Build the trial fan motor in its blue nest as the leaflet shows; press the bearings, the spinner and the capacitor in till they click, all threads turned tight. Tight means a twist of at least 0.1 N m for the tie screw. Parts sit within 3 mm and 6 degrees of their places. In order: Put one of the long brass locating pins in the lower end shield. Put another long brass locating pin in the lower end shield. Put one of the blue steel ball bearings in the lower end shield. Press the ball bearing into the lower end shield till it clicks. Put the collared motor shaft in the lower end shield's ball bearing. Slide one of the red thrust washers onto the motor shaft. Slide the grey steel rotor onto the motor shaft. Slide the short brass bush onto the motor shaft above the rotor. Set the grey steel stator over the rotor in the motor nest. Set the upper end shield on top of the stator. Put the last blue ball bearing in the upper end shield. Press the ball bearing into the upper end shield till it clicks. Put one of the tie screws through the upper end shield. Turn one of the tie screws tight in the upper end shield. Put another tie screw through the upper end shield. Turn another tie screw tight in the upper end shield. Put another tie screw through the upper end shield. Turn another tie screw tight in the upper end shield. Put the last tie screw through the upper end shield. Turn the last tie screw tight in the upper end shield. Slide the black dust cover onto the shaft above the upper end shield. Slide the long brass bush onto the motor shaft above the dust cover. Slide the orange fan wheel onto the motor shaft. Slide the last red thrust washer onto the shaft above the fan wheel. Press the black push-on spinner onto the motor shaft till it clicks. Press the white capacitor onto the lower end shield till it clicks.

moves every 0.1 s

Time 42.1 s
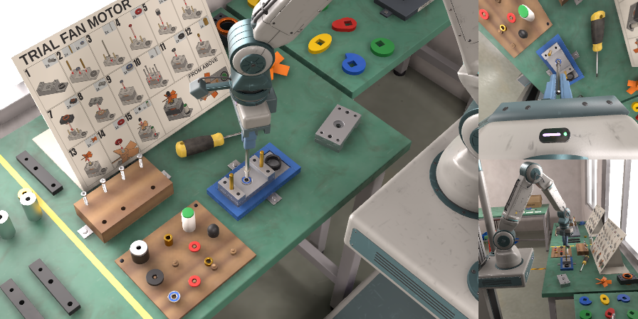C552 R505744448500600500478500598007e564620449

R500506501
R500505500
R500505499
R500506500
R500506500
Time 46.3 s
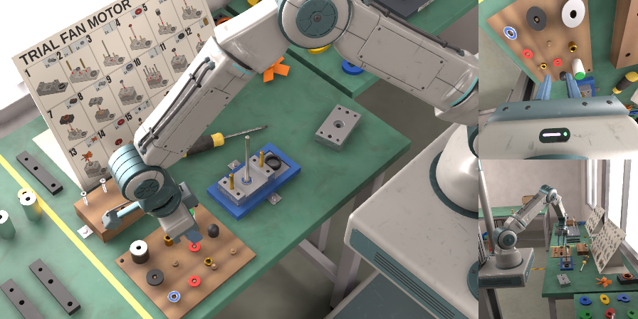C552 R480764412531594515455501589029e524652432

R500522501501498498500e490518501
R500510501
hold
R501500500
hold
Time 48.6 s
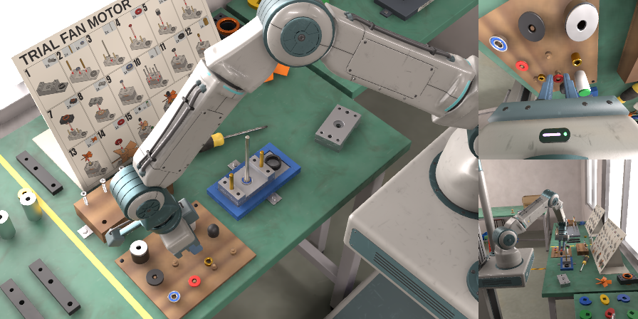C552 R480772412532593517454500589020e521659431

R510459513
R513454519
R516455523
R518458527
R520462530
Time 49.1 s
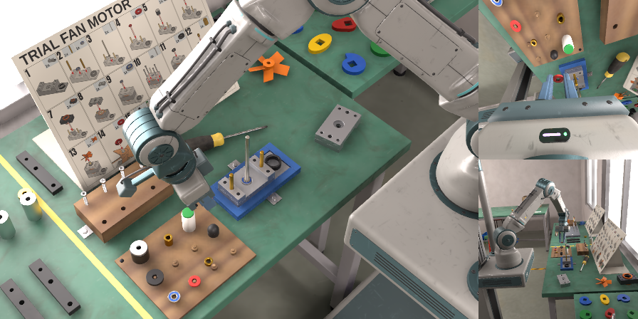C552 R488749423532593517454500589020e534640438

R523467534
R525473537
R526482539
R526490538
R520496530
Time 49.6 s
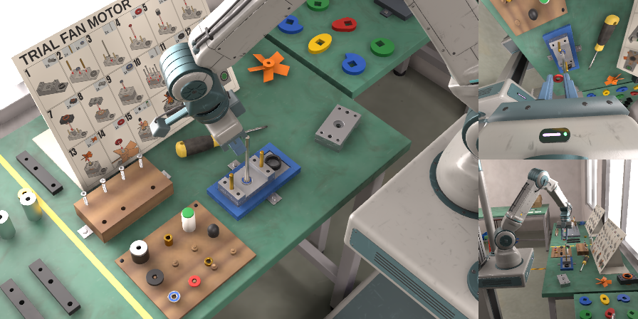C552 R501736442532593517454500589020e550627445

R513500520
R507501510
hold
hold
R499500500
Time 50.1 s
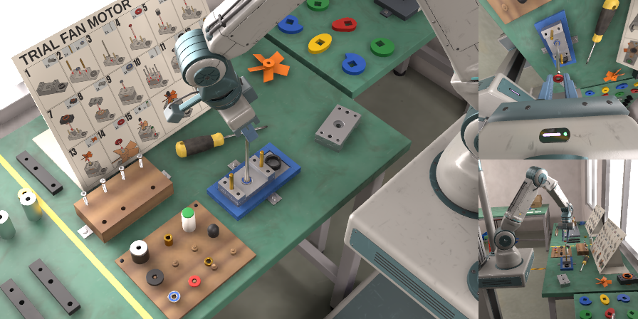C552 R505736448533593517454500589020e553625446

hold
hold
R500501500
R500503500
R500505500
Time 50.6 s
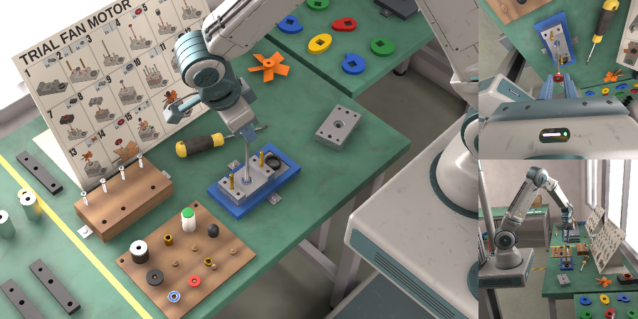C552 R505737448532593517454500589020e553626446

R499506500
R500506500
R500506500
R500505500
R500504500
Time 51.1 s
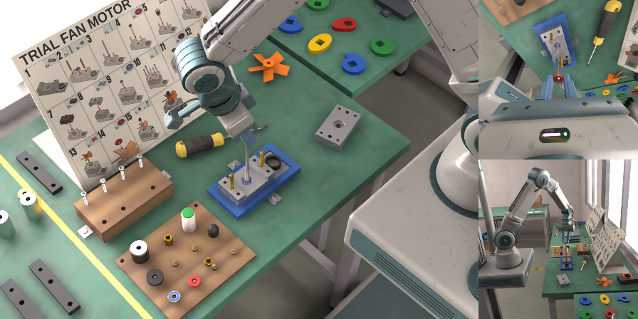C552 R505740448533593517454500589020e551627447

hold
hold
R500501500
R500507500
R500515501
R500523501
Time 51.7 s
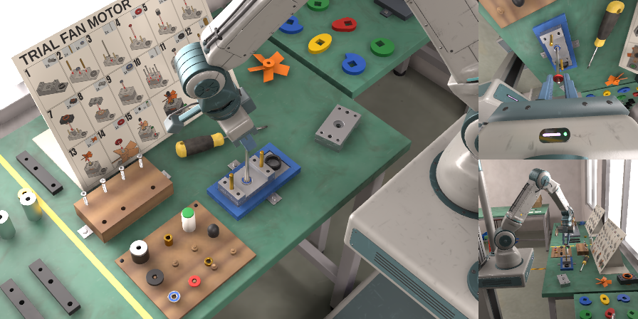C552 R505744448533593517454500589020e549629447

R500528500
R500530499e483516506
R500530500e483517506
R500530500e484517504
R500530500
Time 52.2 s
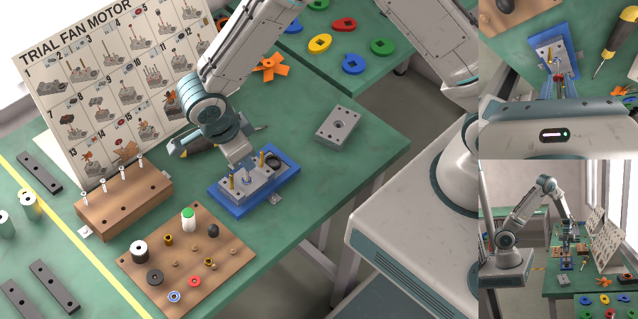C552 R505760448533593517454500589020e540637450

R500527500
R500523500
R500516500
R500509500
R500504500
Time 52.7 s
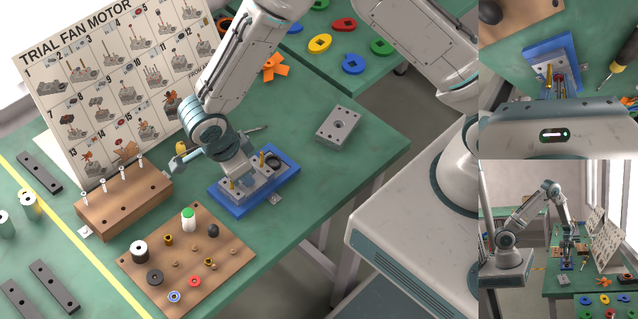C552 R505771448533593517454500589020e534644451

hold
hold
R500500500500500500510
hold
hold
